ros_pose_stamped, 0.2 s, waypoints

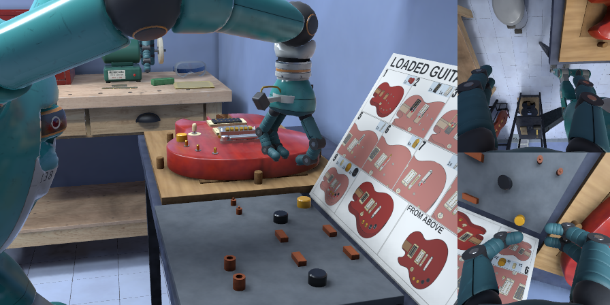R 589 -204 927, -1 -1 -100, -55 83 -1, 30, tips 0 -24 130, 12 23 131, -12 23 131. L 340 417 1026, 1 0 -100, 0 -100 0, 126, tips 0 75 145, 12 -74 147, -12 -74 147. Base. Camera 366 -1059 1209, 13 95 -29, 99 -13 0
right_pose: {position: {x: 0.5895, y: -0.2045, z: 0.9267}, orientation: {x: 0.287, y: -0.958, z: 0.005, w: 0.005}}
right_gripper: {position: 0.0305}
right_thumb: {thumb_x: 0.0000, thumb_y: -0.0243, thumb_z: 0.1296}
right_index: {index_x: 0.0115, index_y: 0.0234, index_z: 0.1312}
right_middle: {middle_x: -0.0115, middle_y: 0.0232, middle_z: 0.1311}
left_pose: {position: {x: 0.3405, y: 0.4173, z: 1.0259}, orientation: {x: -1.000, y: 0.000, z: -0.003, w: 0.001}}
left_gripper: {position: 0.1261}
left_thumb: {thumb_x: 0.0000, thumb_y: 0.0751, thumb_z: 0.1454}
left_index: {index_x: 0.0115, index_y: -0.0741, index_z: 0.1465}
left_middle: {middle_x: -0.0115, middle_y: -0.0741, middle_z: 0.1465}
base: {forward: 0.0000, left: 0.0000, turn_left: 0.000}

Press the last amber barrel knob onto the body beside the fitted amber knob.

right_pose: {position: {x: 0.6065, y: -0.2281, z: 0.9047}, orientation: {x: 0.241, y: -0.970, z: 0.010, w: 0.003}}
right_gripper: {position: 0.0310}
right_thumb: {thumb_x: 0.0000, thumb_y: -0.0247, thumb_z: 0.1291}
right_index: {index_x: 0.0115, index_y: 0.0237, index_z: 0.1311}
right_middle: {middle_x: -0.0115, middle_y: 0.0233, middle_z: 0.1310}
left_pose: {position: {x: 0.3407, y: 0.4174, z: 1.0258}, orientation: {x: -1.000, y: 0.000, z: -0.003, w: 0.001}}
base: {forward: 0.0000, left: 0.0001, turn_left: 0.000}
